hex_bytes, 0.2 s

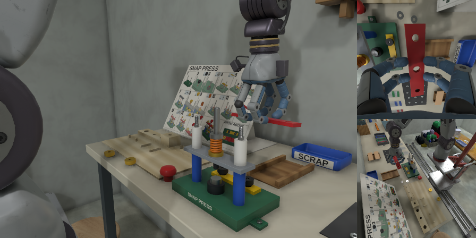R 187 137 557, 5 100 4, 80 -6 59, 26, tips 19 -22 129, 18 21 131, -18 21 130, -18 -20 129. Camera 1104, -1 22 97, 100 2 0

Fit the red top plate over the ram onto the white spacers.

8106116B87FD7EC7FFE79800800800800800800800800800800800800
